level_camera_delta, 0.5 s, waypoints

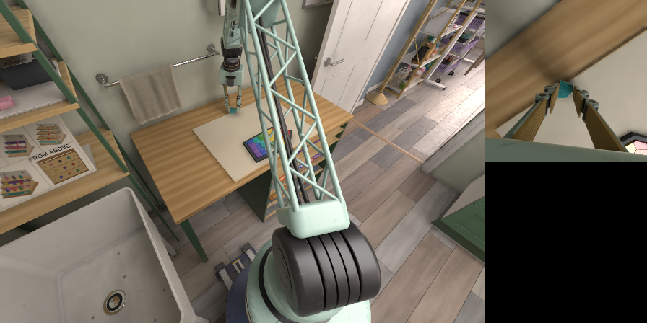R -55 729 1017, 0 100 0, 99 0 -11, 39. Base. Camera 784, 0 78 63, 100 0 0

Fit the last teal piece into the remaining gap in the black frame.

R550469417499434500486 B500500500
